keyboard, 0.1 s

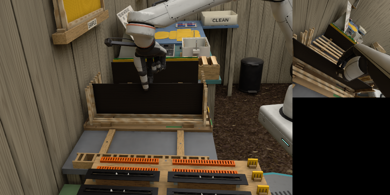R -20 385 960, 2 100 7, 13 -7 99, 14, tips 22 49 177, 34 84 178, 9 84 178, -14 57 88, -30 55 81. Base. Camera 537, -2 42 91, 100 5 0

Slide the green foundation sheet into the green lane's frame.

> d1 r10 w11 x1 ring 0 0 1 little 0 0 1
